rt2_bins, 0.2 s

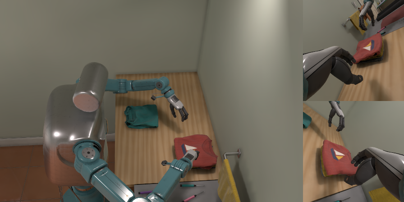R 571 -152 902, 21 22 -95, 66 69 30, 47, tips 15 16 124, 21 78 125, 4 78 125. L 577 159 896, 18 -23 -96, -58 76 -29, 48, tips 15 -15 124, 21 -78 125, 4 -78 125. Base. Camera 232 -998 2220, 11 70 -71, 99 -14 2

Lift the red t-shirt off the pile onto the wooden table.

0 138 120 123 135 123 135 131 128 128 128 128 128 128 128 128 128 139 123 122 121 122 119 128 128 128 128 128 128 128 128 128 128 128 128 128
